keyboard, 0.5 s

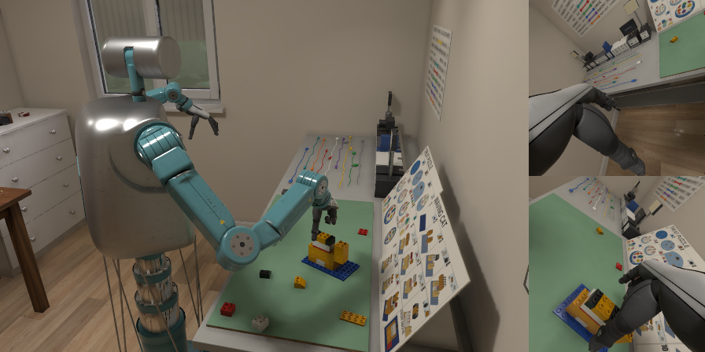R 164 639 1087, -1 100 1, 63 0 78, 72, tips 15 -12 123, 15 105 124, 6 44 76. L -282 505 1691, 0 100 0, -90 0 -43, 96, tips 15 12 123, 21 -106 124, 4 -106 125. Base. Camera 781, -1 39 92, 100 3 0

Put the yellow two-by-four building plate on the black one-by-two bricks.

R> d4 r15 s23 q1 x28 thumb 0 20 -6 index 0 -19 -4
